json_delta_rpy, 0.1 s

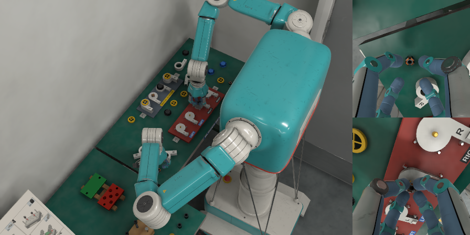R 334 -45 844, 0 0 -100, -89 45 0, 12, tips 0 -12 123, 13 0 123, 0 13 123, -13 0 123. L 327 302 842, 1 0 -100, 92 39 0, 32, tips 0 22 124, 23 0 124, 0 -23 123, -26 0 123. Base. Camera -232 948 2415, 32 -46 -83, -86 -50 -6

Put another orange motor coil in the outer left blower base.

{"right": {"position": {"x": -0.1, "y": -0.4, "z": -0.6}, "grip": 0.00, "thumb": {"thumb_x": 0.0, "thumb_y": 5.1, "thumb_z": -3.5}, "index": {"index_x": -8.7, "index_y": 0.0, "index_z": -5.3}, "middle": {"middle_x": 0.0, "middle_y": -8.7, "middle_z": -5.4}, "ring": {"ring_x": 7.6, "ring_y": 0.0, "ring_z": -5.5}}, "left": {"position": {"x": -0.5, "y": 0.3, "z": -2.8}, "rotation": {"roll": 0.0, "pitch": 0.0, "yaw": 6.0}, "grip": 0.21, "thumb": {"thumb_x": 0.0, "thumb_y": -1.1, "thumb_z": -0.1}, "index": {"index_x": -1.0, "index_y": 0.0, "index_z": 0.0}, "middle": {"middle_x": 0.0, "middle_y": 1.2, "middle_z": 0.2}, "ring": {"ring_x": 1.7, "ring_y": 0.0, "ring_z": 0.0}}}
